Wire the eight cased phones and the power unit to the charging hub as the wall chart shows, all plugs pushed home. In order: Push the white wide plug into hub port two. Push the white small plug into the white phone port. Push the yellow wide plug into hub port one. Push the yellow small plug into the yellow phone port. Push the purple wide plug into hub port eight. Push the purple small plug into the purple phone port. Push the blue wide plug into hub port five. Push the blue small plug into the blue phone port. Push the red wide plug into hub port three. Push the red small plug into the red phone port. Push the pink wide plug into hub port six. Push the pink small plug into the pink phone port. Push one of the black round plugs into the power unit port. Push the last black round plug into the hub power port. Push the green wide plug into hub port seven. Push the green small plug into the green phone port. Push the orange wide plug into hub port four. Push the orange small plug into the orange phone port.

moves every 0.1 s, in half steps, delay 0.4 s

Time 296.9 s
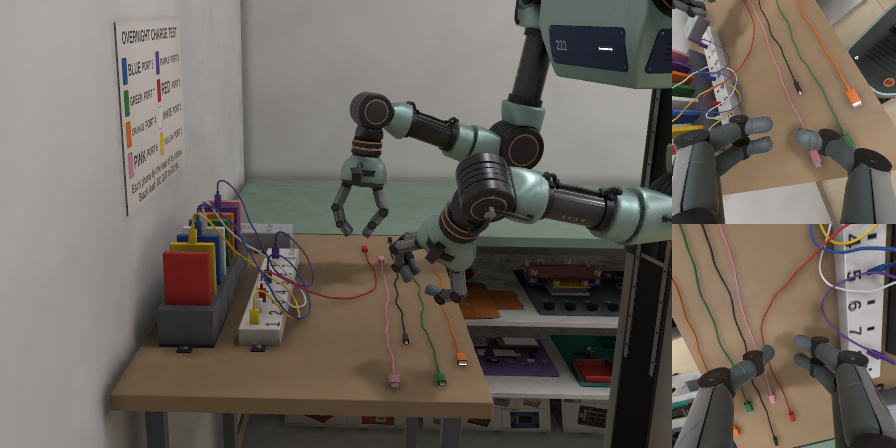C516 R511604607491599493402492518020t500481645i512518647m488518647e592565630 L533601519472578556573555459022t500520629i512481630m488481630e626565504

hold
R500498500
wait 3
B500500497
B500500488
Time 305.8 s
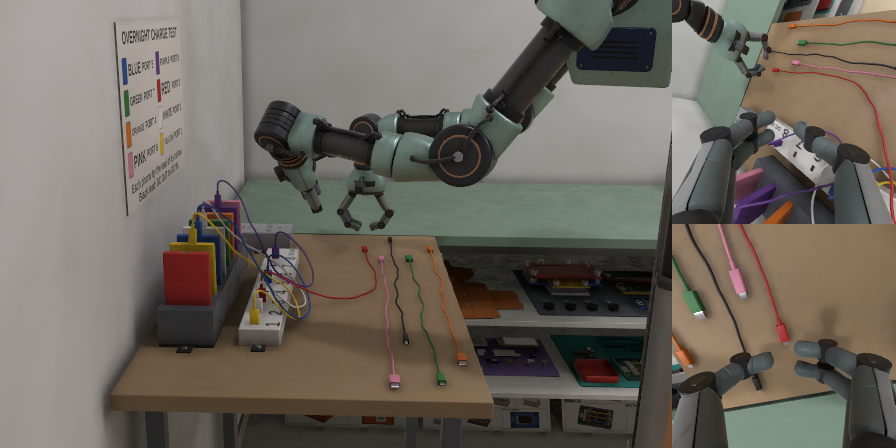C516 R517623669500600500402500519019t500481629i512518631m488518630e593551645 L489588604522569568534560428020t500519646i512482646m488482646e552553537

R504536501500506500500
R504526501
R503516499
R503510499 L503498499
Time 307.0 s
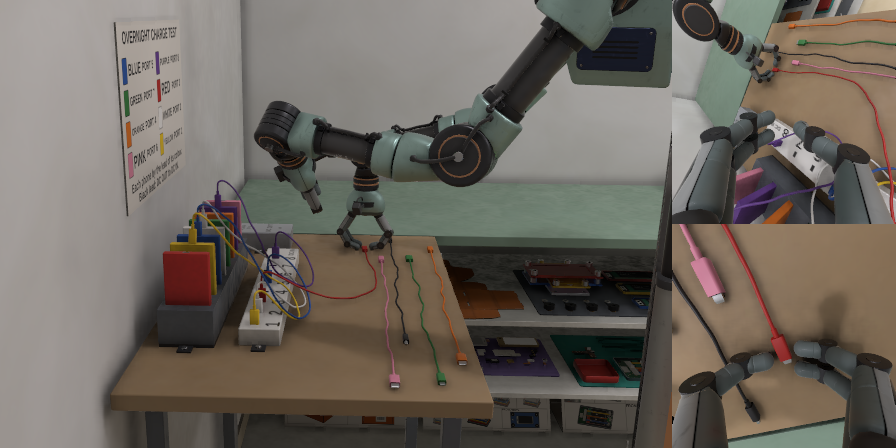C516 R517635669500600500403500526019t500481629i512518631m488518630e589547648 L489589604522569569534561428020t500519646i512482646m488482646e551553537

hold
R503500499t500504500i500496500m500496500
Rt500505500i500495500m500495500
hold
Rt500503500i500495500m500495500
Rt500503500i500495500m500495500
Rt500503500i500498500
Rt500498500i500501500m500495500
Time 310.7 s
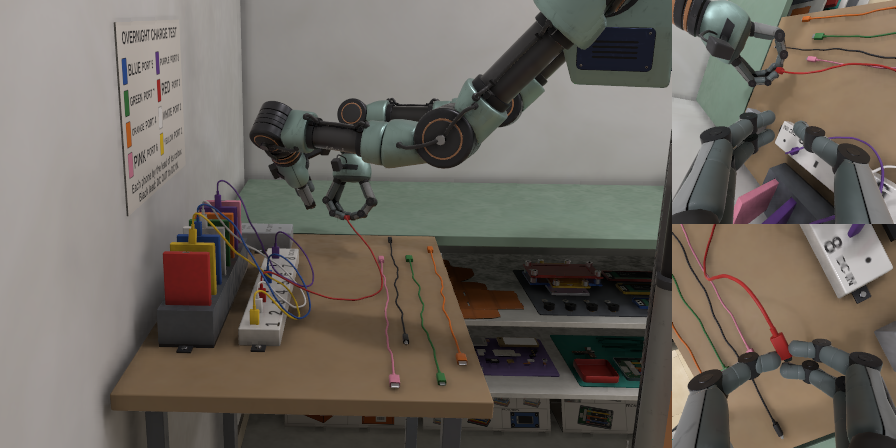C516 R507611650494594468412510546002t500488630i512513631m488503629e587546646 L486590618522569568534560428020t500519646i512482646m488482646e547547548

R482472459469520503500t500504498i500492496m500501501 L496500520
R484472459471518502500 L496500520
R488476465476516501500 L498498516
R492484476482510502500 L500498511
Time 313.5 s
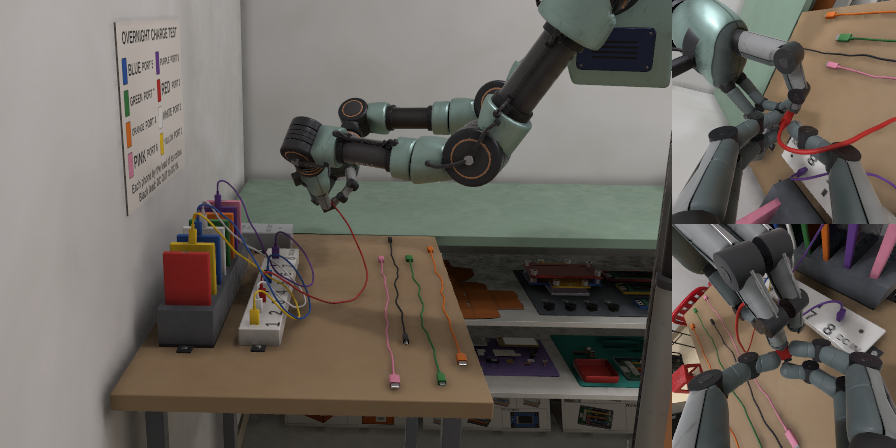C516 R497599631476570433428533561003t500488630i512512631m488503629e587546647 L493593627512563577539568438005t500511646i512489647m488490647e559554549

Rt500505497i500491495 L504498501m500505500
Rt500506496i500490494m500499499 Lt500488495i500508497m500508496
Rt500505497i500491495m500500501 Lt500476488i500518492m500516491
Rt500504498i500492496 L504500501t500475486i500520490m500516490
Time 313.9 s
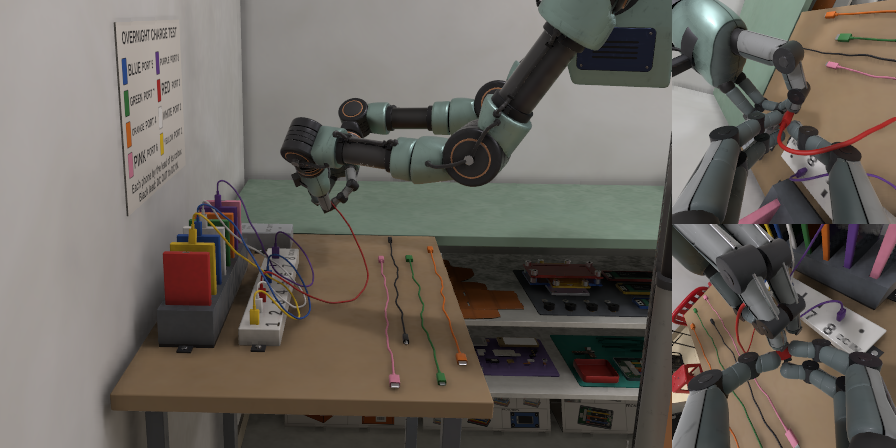C516 R497599631476570433428534561003t500488630i512512631m488503629e587546647 L493594627512563577539568438003t500512646i512490646m488495647e559554549

Rm500501500 Lt500479489i500518492m500513493
Rm500501500 Lt500480488i500519491m500512493
Rt500505497i500491495m500500499 L502498501t500479488m500512493
Rt500504498i500493496 Li500520491
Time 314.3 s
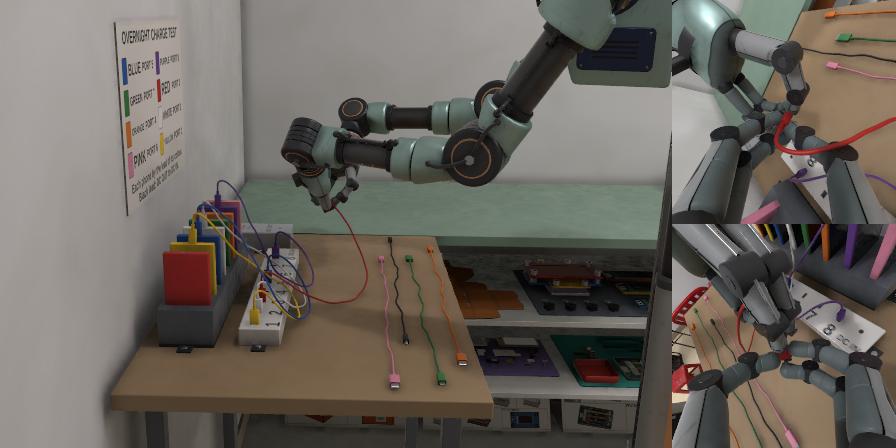C516 R497599631476570433428533561002t500488630i512512631m488503629e587546647 L493594627512563577539568438000t500508644i512490646m488502644e559554549

L504500501t500478487i500520490m500513492
Rt500505497i500492495 Lt500476485i500523489m500515491
Ri500491495m500499500 Lt500473482i500525487m500517489
Rt500506496i500490494m500498499
Rt500507496i500489494 Lm500517489
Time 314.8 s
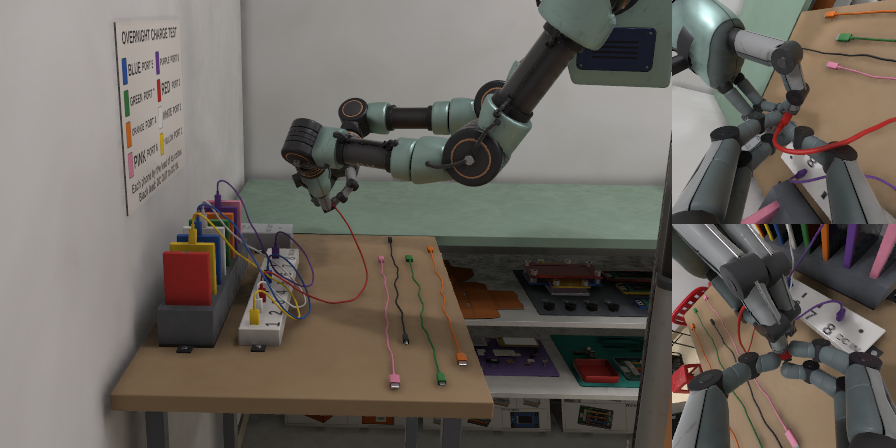C516 R497599631476570433428533561002t500488630i512512631m488504628e587546647 L493594627512563577539568438000t500507644i512490646m488502644e559554549

Rt500506496i500491495
Rt500502499i500497499m500501500
Rt500499500i500501500m500502501
Rt500497500i500502500m500504501
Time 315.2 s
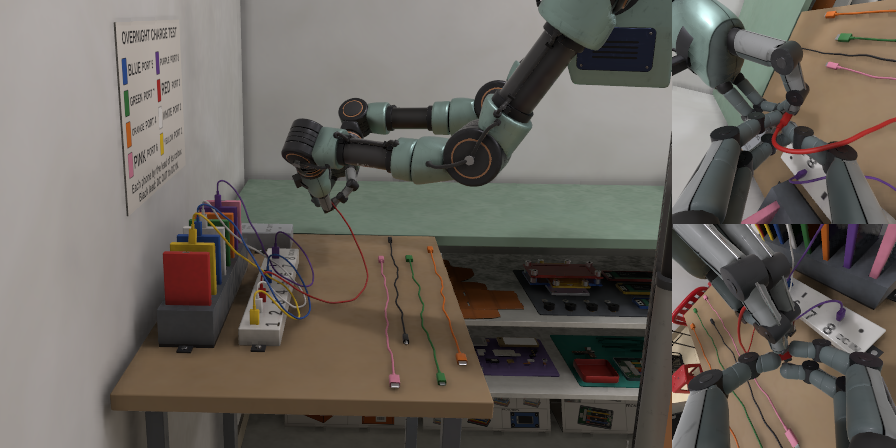C516 R497599631476570433428534561002t500488630i512512631m488503628e587546647 L493594627512563577539568438000t500506644i512490646m488503643e559554549

Rt500496500i500503500m500505501
R503498499t500495500i500504500m500505500
Rt500494500i500508500m500515501
Rt500495500i500506500m500516502
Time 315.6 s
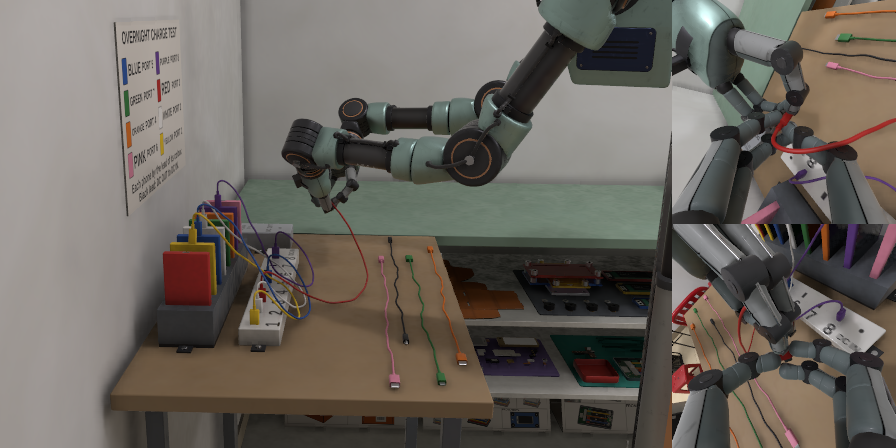C516 R497599631476570433428534561002t500488630i512513631m488503628e587546647 L493594627512563577539568438000t500506643i512490646m488503643e559554549

Ri500501500m500516502
Rm500505501
Rm500499501
hold
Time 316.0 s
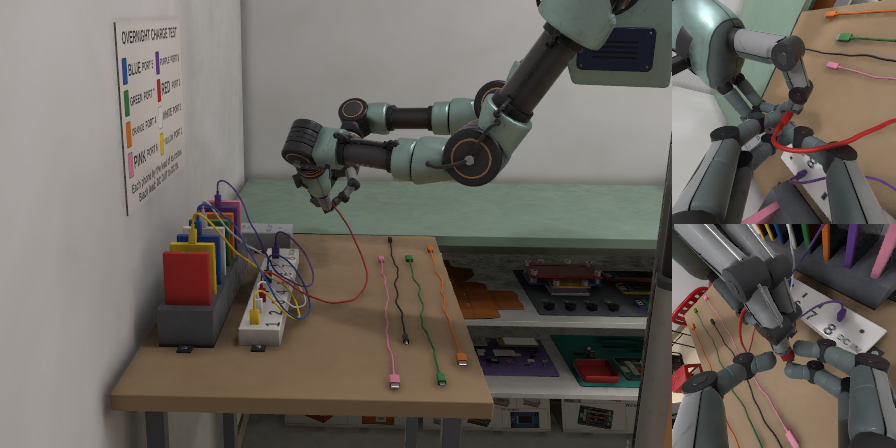C516 R497599630476570433428534561014t500483630i512518631m488510629e587546647 L493594627512563577539568438000t500506643i512490646m488503643e559554549

Rm500497500
hold
R504498501
R508500507
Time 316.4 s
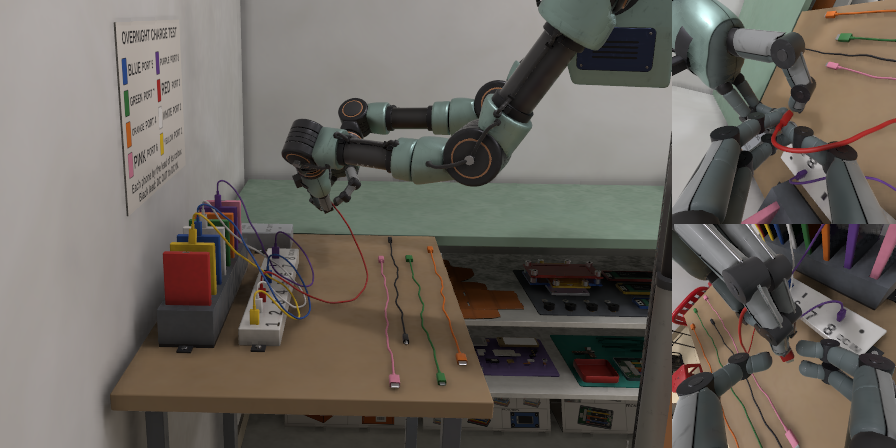C516 R497599630476570433428533561024t500480630i512519631m488522630e587546647 L493595627512563577539568438000t500506643i512490646m488503643e559554549

R511502515
R516506525
R517508533
R517508533
R513504522
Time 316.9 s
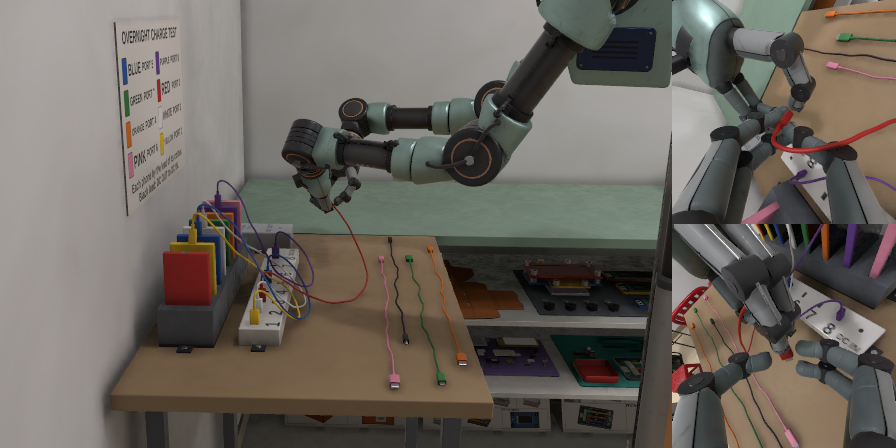C516 R497599631476570433428533561023t500480630i512519631m488519631e587546648 L493595627512563577539568438000t500506643i512490646m488503643e559554549

hold
hold
R503498497
hold
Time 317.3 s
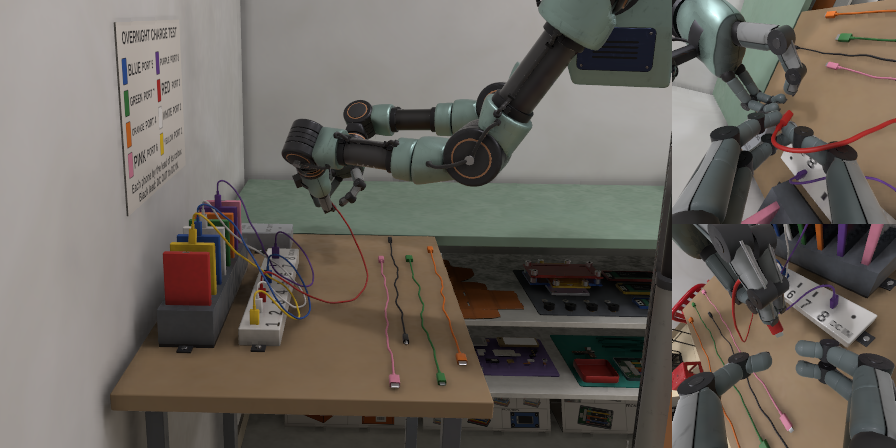C516 R500601637476570433428533561023t500480630i512519631m488519631e589547651 L493594628512563577539568438000t500506643i512490646m488503643e559554549

hold
hold
hold
R507500503502496505500 L495492479495498502500
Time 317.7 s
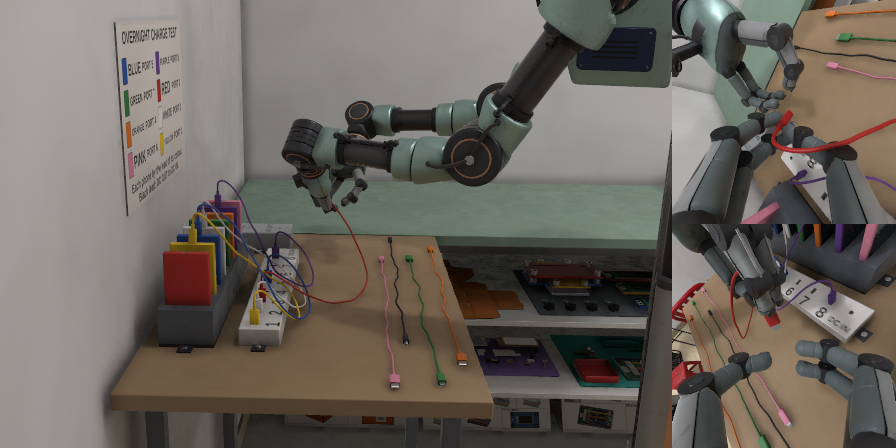C516 R501601639476570433428533561023t500480630i512519631m488519631e589547652 L493595627512563577539568438000t500506643i512490646m488503643e559554549

R515502506504490512500 L485486456492494503500
R524504509508486518500 L476482430487492506500
R530504512513484522500 L470478411483490506500
R531506514512482524500 L467474403480490507500
R531506514512480524500 L466476405482490508500
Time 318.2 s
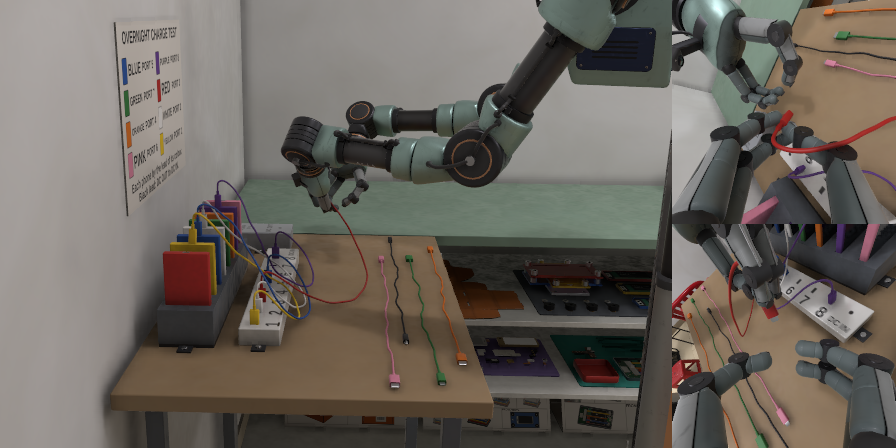C516 R502602639476570433426531559023t500480630i512519631m488519631e590547652 L492594625510565576540567437000t500506643i512490646m488503643e559555549

R531506514515480523500 L464476405482490508500
R532504510515480523500 L466476405480490507500
R535500509513478522500 L466476405480490507500
R535500509513478522500 L466476405482490508500
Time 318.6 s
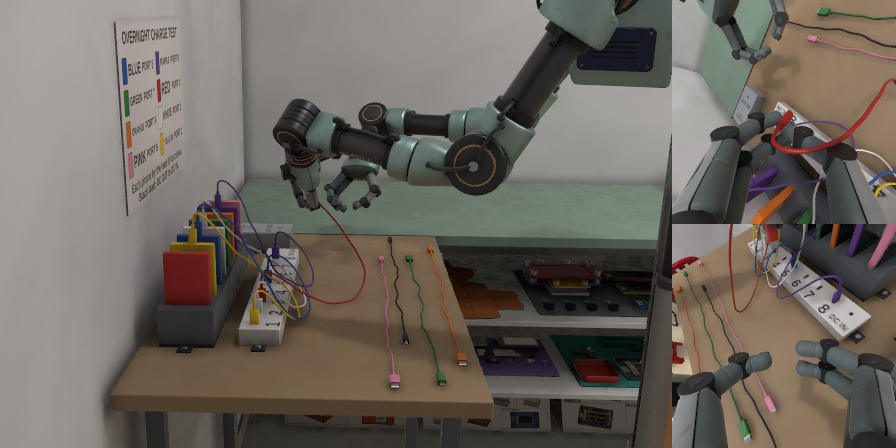C516 R507603642472571436415513551023t500480630i512519631m488519631e597553651 L485589606502574567541561432000t500506643i512490646m488503643e558556539

R535500509514480520500 L467476408482490508500
R536500507514480520500 L467476408480488507500
R536498506514478520500 L467476408480488507500
R539496504515478521500 L464476405479490509500
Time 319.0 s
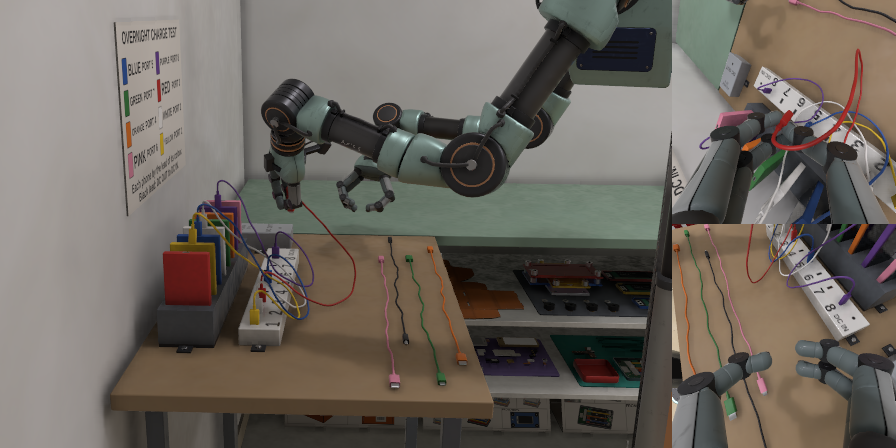C516 R514604645470573439407493537022t500480630i512519631m488519631e605557651 L476585585492583556543553427000t500506643i512490646m488503643e554555527

R537494504514478520500 L465476407482490508500
R537496504514478520500 L465476407482490508500
R538494502514478518500 L462482416482490508500
R538492502514478518500 L453488432484492507500
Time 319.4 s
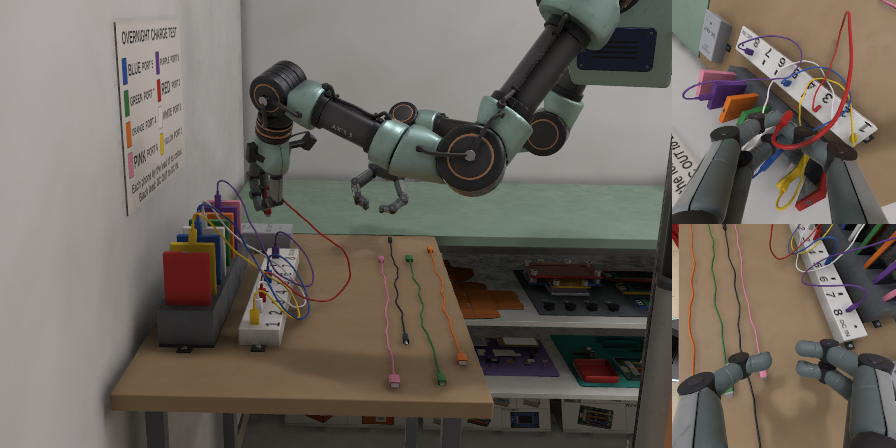C516 R521605646468575442405475520022t500480630i512519631m488519631e613561650 L468580564483589543547545424000t500506643i512490646m488503643e550552515

R538490502516476519500 L439500459
R539490500514476518500 L429512485496498500500
R539490498514476518500 L427518500
R539490498515476517500 L434520504
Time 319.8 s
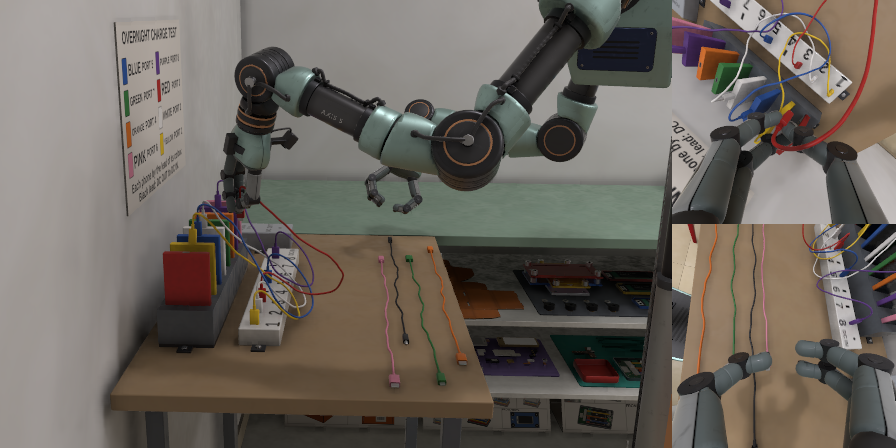C516 R529603647466576445408460501022t500480630i512519631m488519631e622563649 L459577545475592529550538422000t500506643i512490646m488503643e547546505

R531492497512482513500 L462518504
R525492497507486509500 L482514502
R513494499502492505500 L497508501
R506498500501498503500
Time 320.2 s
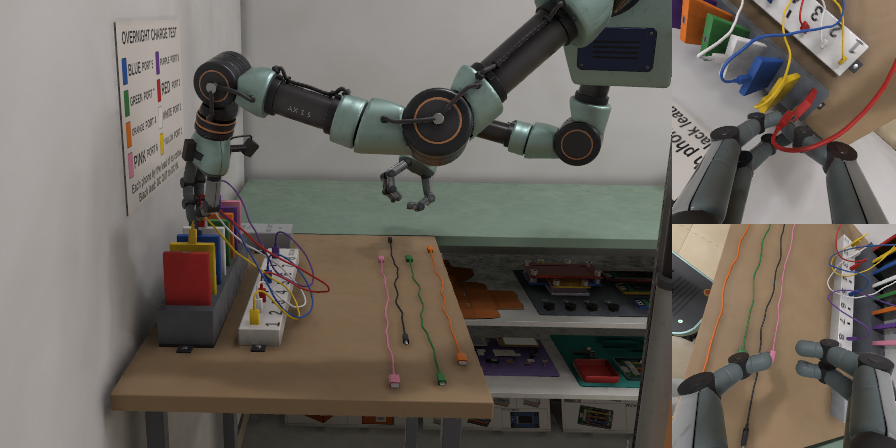C516 R537602647464578448417449480022t500480630i512519631m488519631e631565648 L443580541475593526551536422000t500506643i512490646m488503643e537539512

hold
hold
hold
hold
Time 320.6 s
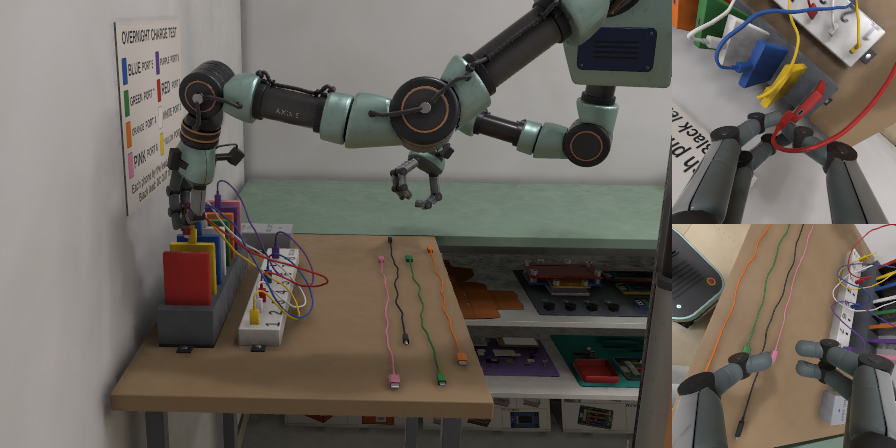C516 R541600646464578449422445470022t500480630i512519631m488519631e636565647 L439583541474593526551536422000t500506643i512490646m488503643e533535516

hold
hold
hold
hold
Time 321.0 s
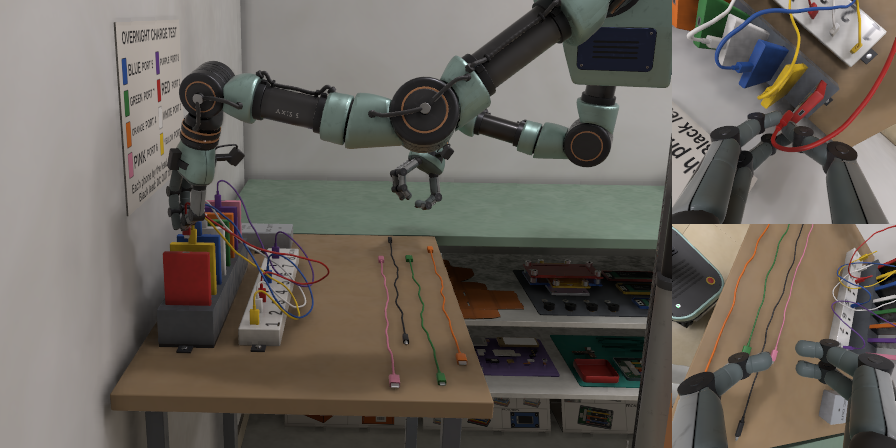C516 R541601646464578449422445470022t500480630i512519631m488519631e636565647 L439583541474593526551536422000t500506643i512490646m488503643e533536516

hold
L503500499
L504502495499500502500
L503502493
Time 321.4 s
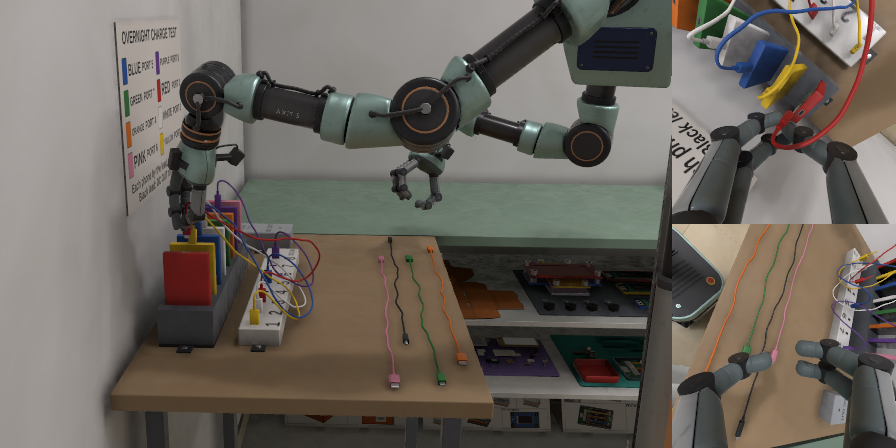C516 R541601646464578449422445470022t500480630i512519631m488519631e636565647 L439583541474593526551536422000t500506643i512490646m488503643e533536516

L503502493
L503504493
L505504493499498502500
L505504493
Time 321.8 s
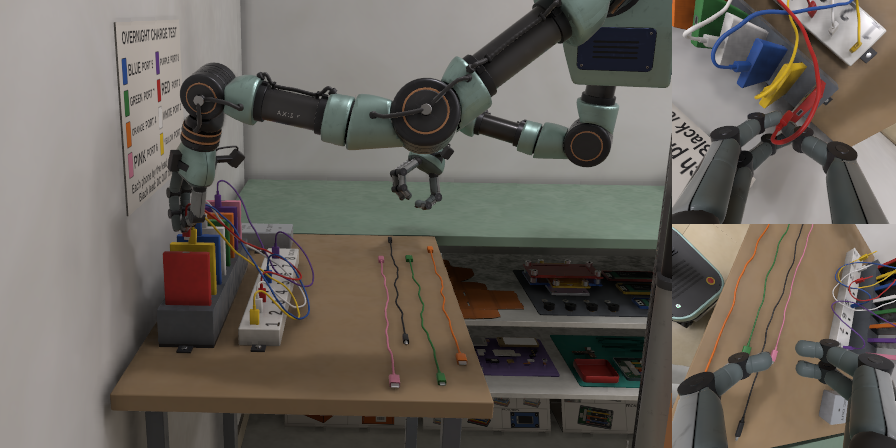C516 R541601646464578449422445470022t500480630i512519631m488519631e636565647 L439583541474593526550536421000t500506643i512490646m488503643e533536516

L505504493
L503504497
L503506499
L502506501
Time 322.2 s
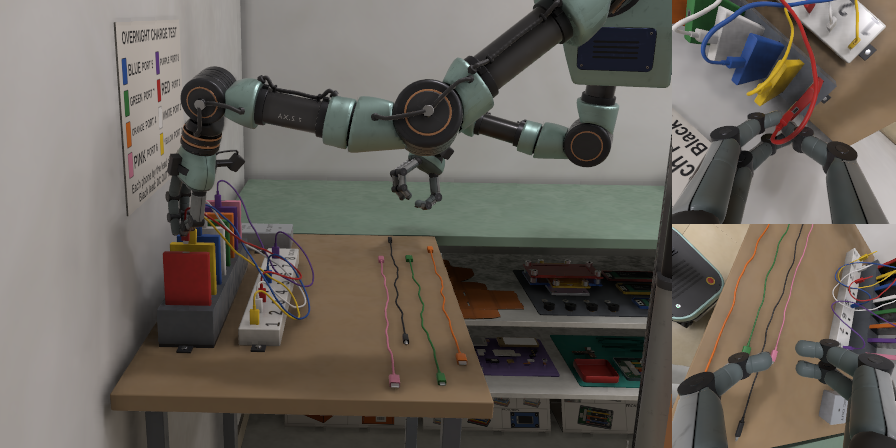C516 R541601646464578449422445470022t500480630i512519631m488519631e636565647 L439585539473593525551536422000t500506643i512490646m488503643e534536515

L502506501
L504508501
L504508500
L504506500
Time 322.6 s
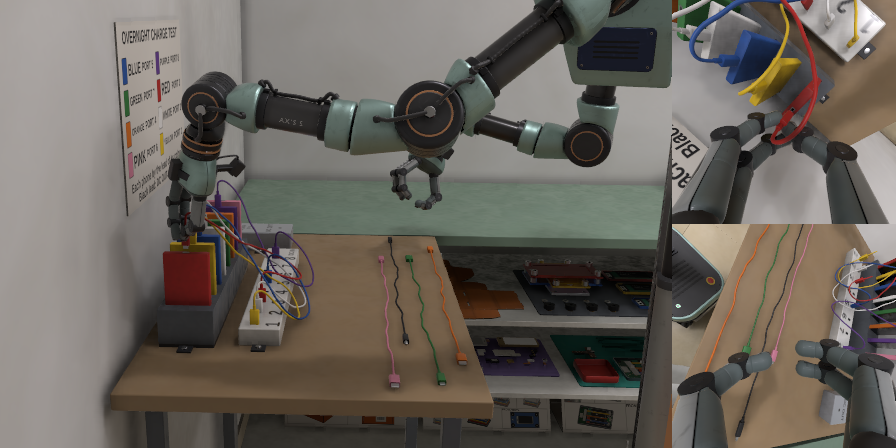C516 R541601646464578449422445470022t500480630i512519631m488519631e636565647 L439586538473593525551536422000t500506643i512490646m488503643e534537515

L505508498
L505512498
L505514498
L505518498
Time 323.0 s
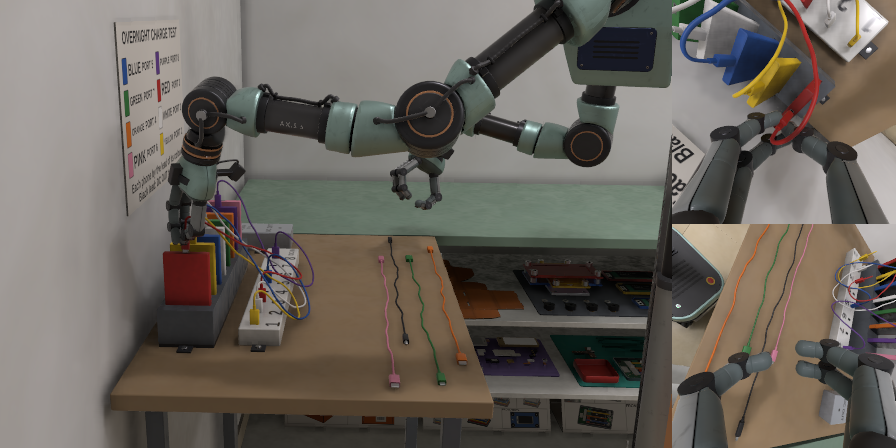C516 R541601646464578449422445470022t500480630i512519631m488519631e636565647 L439588538473593525551536422000t500506643i512490646m488503643e534537515

L506520496
L506520496t500476485
L505520498t500478486i500528485
R501498498 L505520498
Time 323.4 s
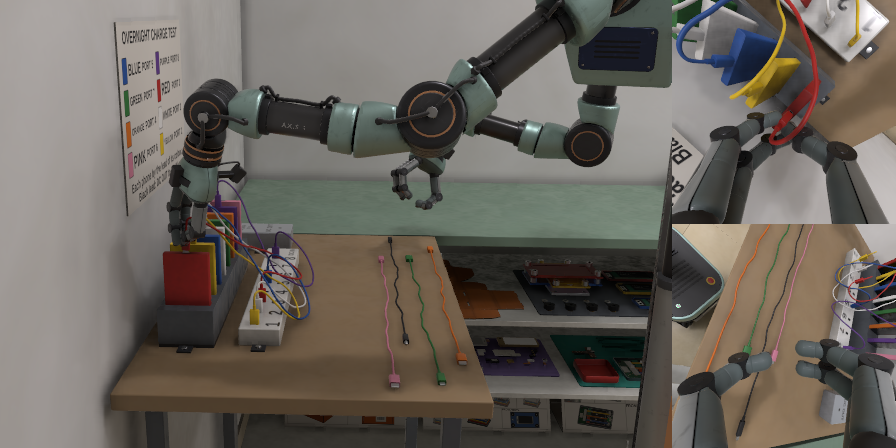C516 R541601646464578449422445470022t500480630i512519631m488519631e636565647 L439589538472593526550537422000t500505643i512489646m488503643e534537515

L505518498
L508518497
L508518497t500480487i500529484
hold
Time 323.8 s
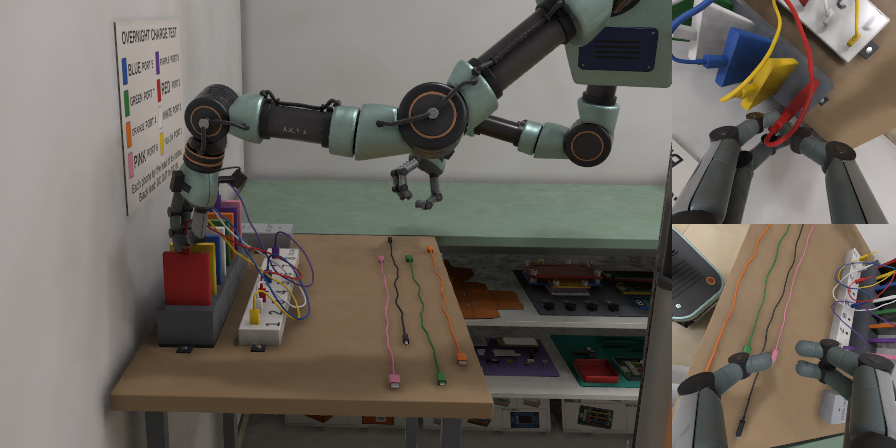C516 R541601646464578449422445470022t500480630i512519631m488519631e636565647 L439591538472592526550537422000t500503641i512488647m488504643e535538515

hold
L504508500498500499500
L502498501500500500500
L502498501
L503498499t500484492i500523489m500512493
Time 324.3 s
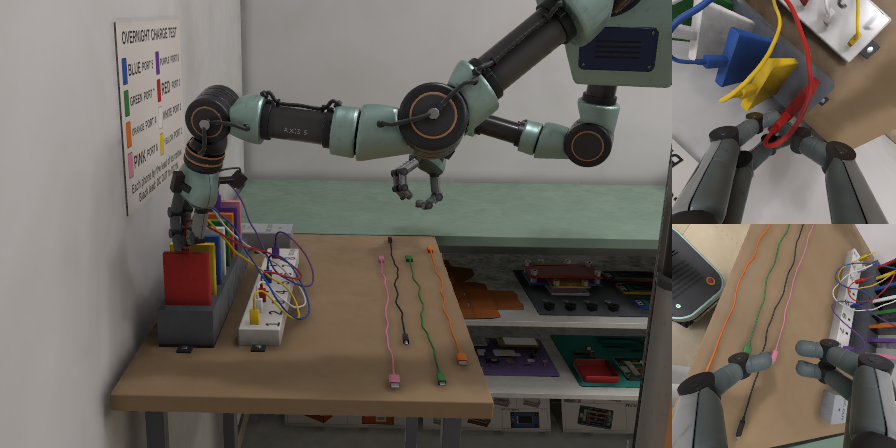C516 R541601646464578449422445470022t500480630i512519631m488519631e636565647 L439591538472592526550537422000t500503641i512488647m488504643e535538515

L503498499499500502500t500494497i500508497m500504498
Lt500501500i500499500m500499500
Lt500501499i500498500m500498500
Lt500502499i500497499m500498499
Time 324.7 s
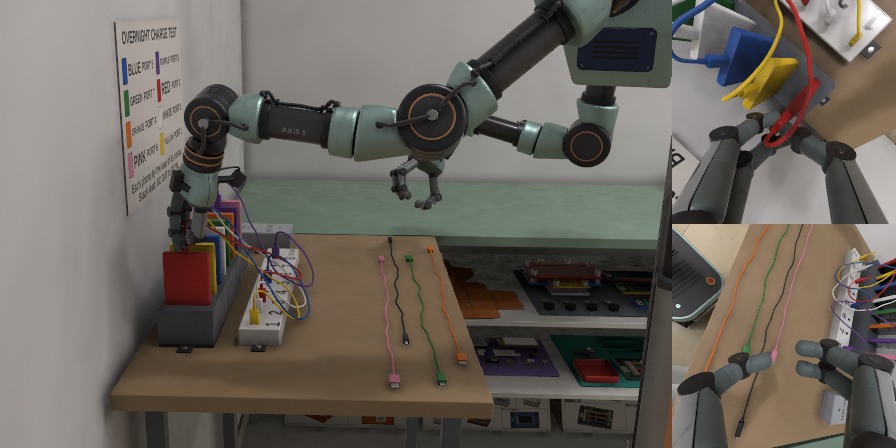C516 R541601646464578449422445470022t500480630i512519631m488519631e636565647 L439590538472592526550537422000t500503642i512488647m488504643e535538514

Lt500503500i500497500m500497500
Lt500509502i500493499m500484502
Lt500511503m500482503
Lt500510503i500498500m500485503
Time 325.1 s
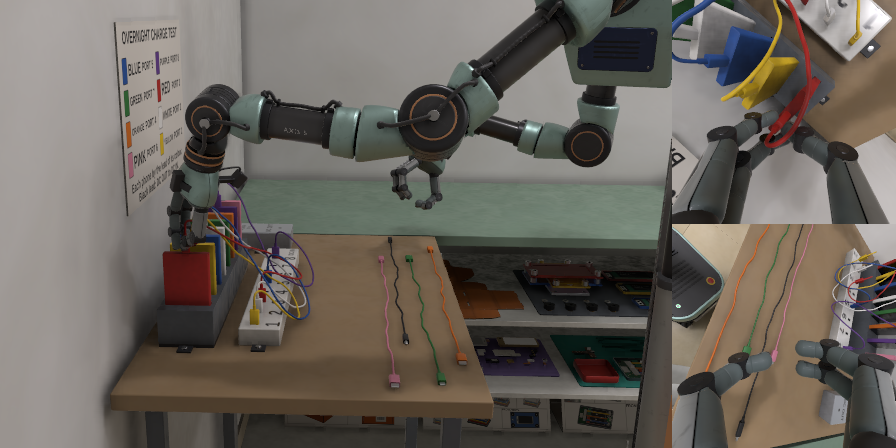C516 R541601646464578449422445470022t500480630i512519631m488519631e636565647 L439590538471592526550537422000t500506642i512486648m488501644e535538514

Li500501500m500492502
Lt500503501
Li500502500
Lm500499500
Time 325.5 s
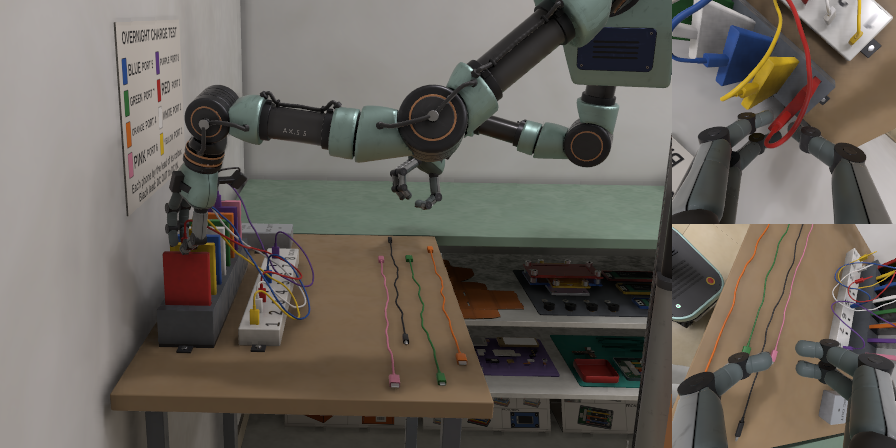C516 R541601646464578449422445470022t500480630i512519631m488519631e636565647 L439591538471592526550538422014t500514644i512480647m488488645e535538514

L504496500
hold
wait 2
L507500498499500497500
L511498494
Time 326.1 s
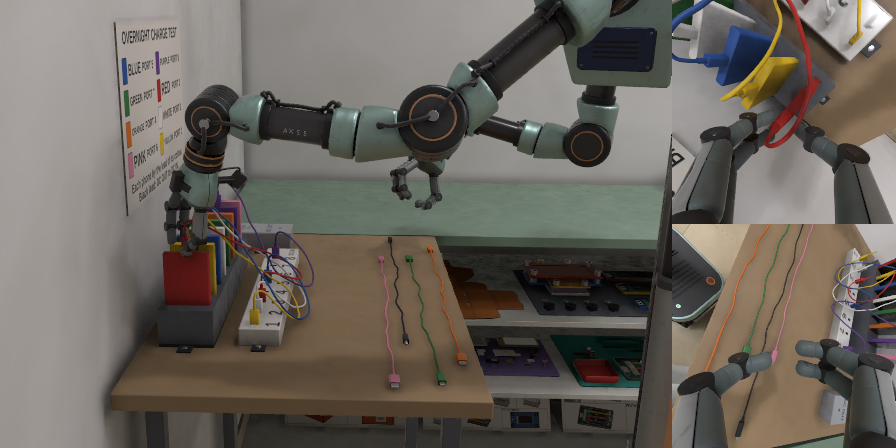C516 R541601646464578449422445470022t500480630i512519631m488519631e636565647 L439590538471592526550538422019t500518645i512482647m488483647e535538514

L514476491
L517454489
L526444495500498500500
L537448504502496501500
L556458517501492498500
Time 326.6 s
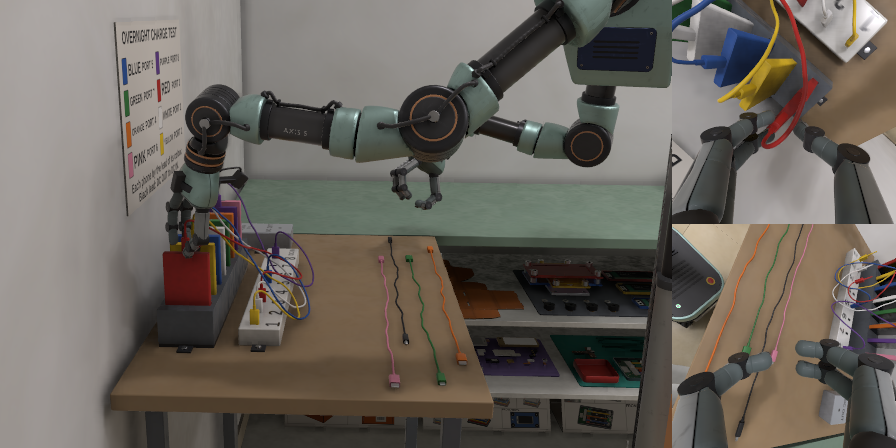C516 R541601646464578449422445470022t500480630i512519631m488519631e636565647 L440591537472593525550537422019t500518645i512482647m488482647e536539514

L574470531500486494500
L581488536501480492500
L582504538502476490500
L577522534501470487500
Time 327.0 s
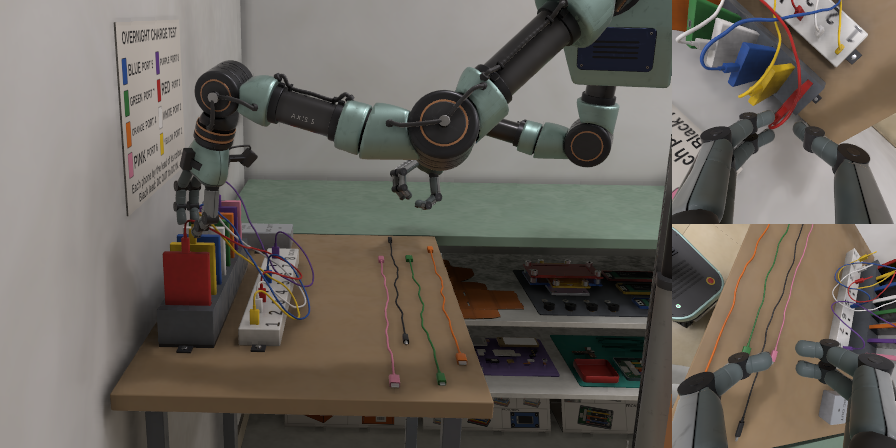C516 R541601646464578449422445470022t500480630i512519631m488519631e636565647 L445580536471592525552537423019t500518645i512482647m488482647e539540508

L569532531501468487500
L568536531501466486500
L568538529501466486500
L566538528501466487500
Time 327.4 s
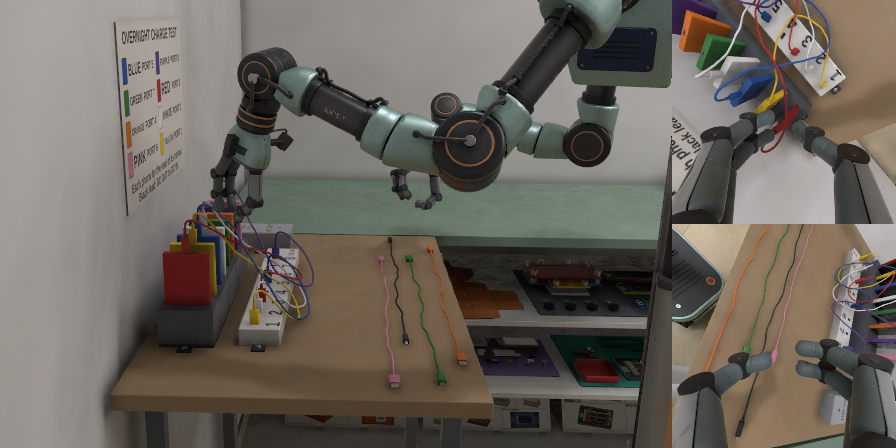C516 R541601646464578449422445470022t500480630i512519631m488519631e636565647 L461578543473594522564534431019t500518645i512482647m488482647e549548505

L565536527501466487500
L566536528501466486500
L566538528501466486500
L566540528501466487500
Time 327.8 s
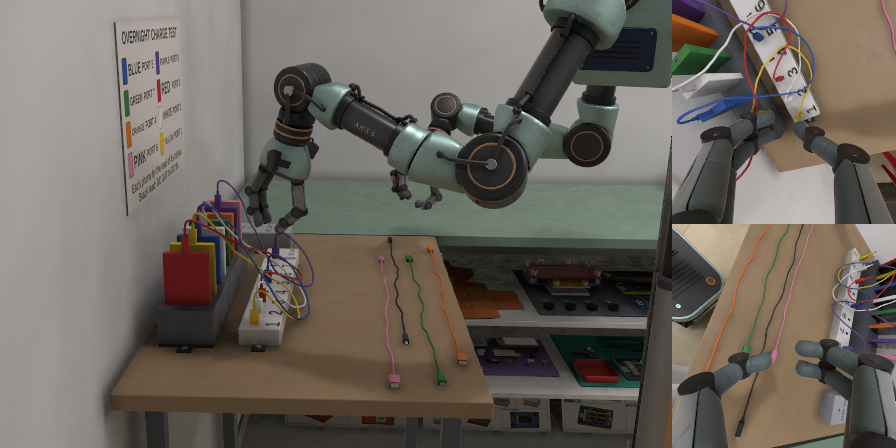C516 R541601646464578449422445470022t500480630i512519631m488519631e636565647 L476586549477596516582527450019t500518645i512482647m488482647e558555510

L565536527501468487500
L565536527501468487500
L557532524500470489500
L543524517501478492500
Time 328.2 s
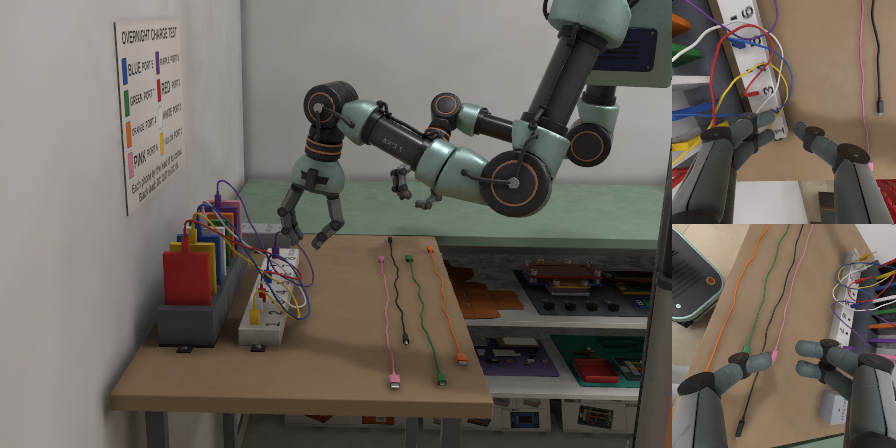C516 R541601646464578449422445470022t500480630i512519631m488519631e636565647 L490594555484598511595519473019t500518645i512482647m488482647e569561517

L528514511500486494500
L513506505
L506502500
hold
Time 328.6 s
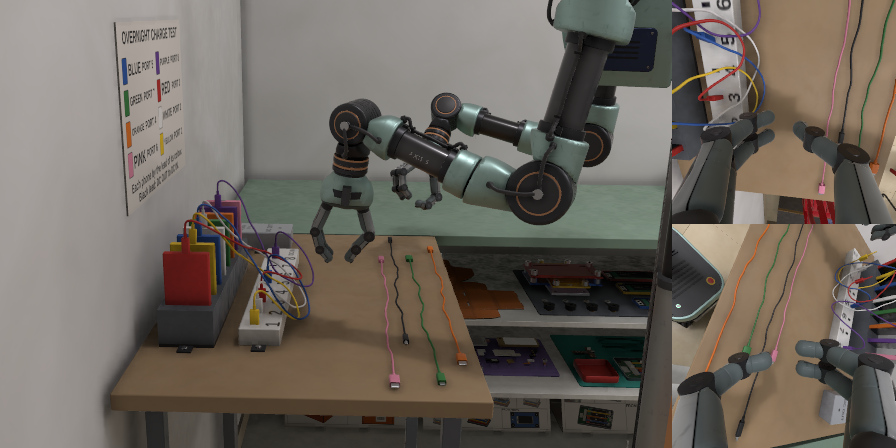C516 R541601646464578449422445470022t500480630i512519631m488519631e636565647 L504602561490599508599510497019t500518645i512482647m488482647e580565526

hold
hold
B499499506
B498498518
